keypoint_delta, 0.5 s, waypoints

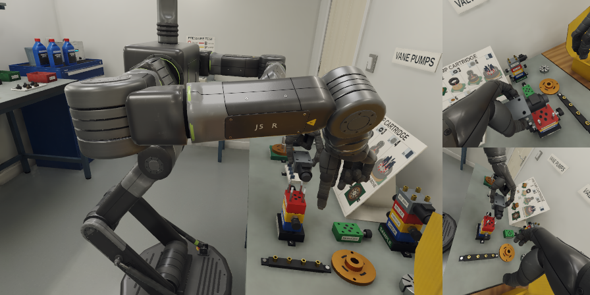R 219 277 424, 0 100 0, 63 0 78, 72, tips 15 3 125, 24 90 126, 6 91 126, -10 41 66, -21 39 60. L 237 326 648, -2 96 -28, -99 1 11, 42, tips 16 -17 124, 23 -74 125, 6 -74 125, -10 -43 56, -22 -41 51. Base. Camera 530, 2 41 91, 100 -4 0

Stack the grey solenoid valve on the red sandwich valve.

R499500500504500503498500496t500500500i500501500m500500500l500500500 L483507447511496487482497489t504468491i499517496m500515495r500501500l500500500 B500500500
